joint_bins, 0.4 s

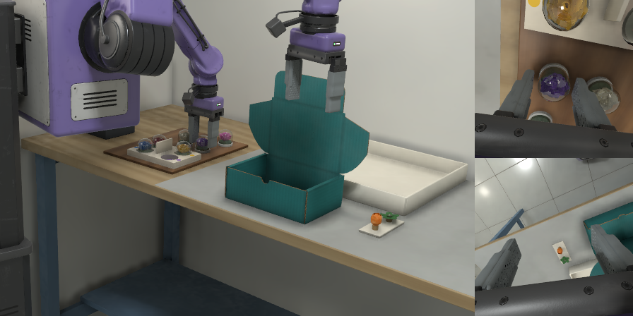R joints 170 -19 -26 126 44 -65 -22, 379 -342 303, 0 0 -100, 0 100 0, 94. L joints 113 4 4 76 2 -44 31, 575 252 39, 0 0 -100, -26 97 0, 52. Torso joints 794. Base. Camera -554 -1283 614, 60 74 -31, 78 -62 5

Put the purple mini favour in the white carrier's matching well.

128 128 128 128 128 128 128 255 128 128 128 127 128 127 128 119 128 128 128 128
